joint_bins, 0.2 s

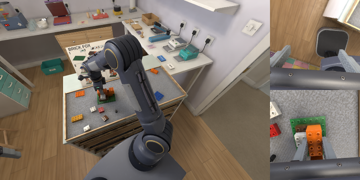R joints -24 41 -23 88 -6 55 -54, 518 -163 71, 0 0 -100, 89 -45 0, 30. L joints -1 -6 0 109 -20 79 5, 328 291 233, 0 0 -100, 0 -100 0, 110. Torso joints 533. Base. Head -40 52. Camera 29 -48 659, 47 -40 -79, -65 -76 0

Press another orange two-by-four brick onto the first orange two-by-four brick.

128 128 128 128 128 128 128 96 128 128 128 128 128 128 128 255 128 128 128 128 128 128
